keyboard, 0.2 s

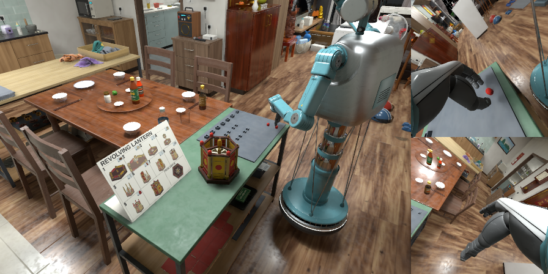R 586 236 1748, 0 100 0, -62 0 78, 96, tips 15 -12 123, 21 106 124, 4 106 125. L 467 868 1474, -1 100 0, -42 0 -91, 38, tips 15 -20 124, 21 -73 125, 4 -73 125. Base. Camera 927, 0 55 83, 100 0 0

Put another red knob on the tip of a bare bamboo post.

L> d3 f7 w5 e1 x1
